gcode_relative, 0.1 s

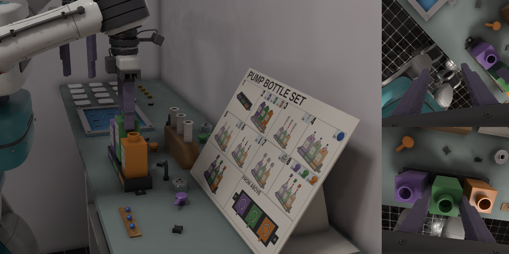R 361 18 137, 0 0 -100, 14 -99 0, 51. L 250 160 229, 0 0 -100, 91 -42 0, 59. Base. Camera 307 -1092 509, 18 93 -33, 98 -18 2

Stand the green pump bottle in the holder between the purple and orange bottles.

T1 G91 G1 X0.0 Y0.6 Z-3.3 A0.0 B0.0 C-0.5 S45.4
